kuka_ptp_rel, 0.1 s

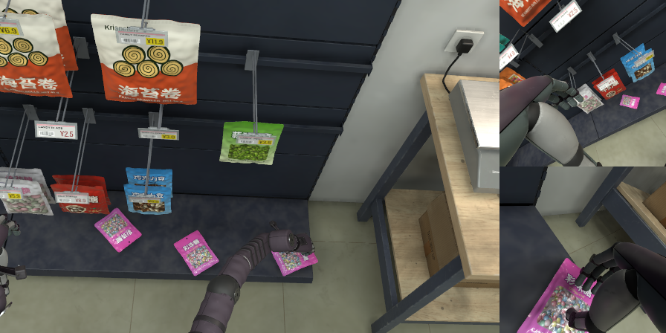R joints 16 85 -42 43 -12 24 64, 693 -615 59, 0 2 -100, 42 -91 -2, 36, tips 15 17 139, 21 67 141, 4 67 140, -12 68 136, -27 71 121. L joints -42 -13 17 81 -41 104 44, 321 172 860, 0 0 -100, -100 -9 0, 114, tips 15 24 137, 21 -109 141, 4 -109 140, -13 -110 136, -28 -111 118. Torso joints 19. Camera -78 -208 1960, 51 -11 -85, -1 -99 12

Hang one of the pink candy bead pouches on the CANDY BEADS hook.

R: GRIP(36.0)
